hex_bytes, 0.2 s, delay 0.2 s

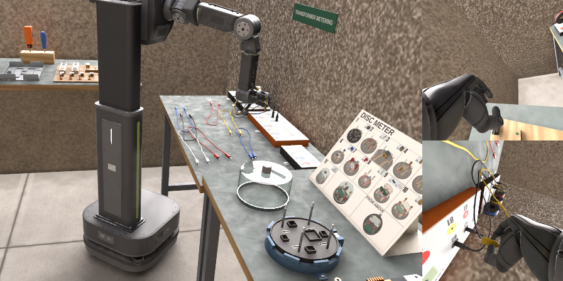R 325 609 1858, 88 43 22, -21 -7 98, 1, tips 14 29 90, 16 47 92, 5 38 52, -9 37 47, -19 35 43. L -452 381 2396, 0 100 0, -60 0 -80, 11, tips 15 -23 91, 14 -56 92, 5 -37 63, -9 -34 55, -18 -33 50. Base. Camera 731, 3 40 91, 100 -8 0

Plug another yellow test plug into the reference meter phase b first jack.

8677FC82F800800800FFF8008008008008008008008008008008008008008008008017FB801800800800DD1800800800800800800800800800800800800800800800800800800
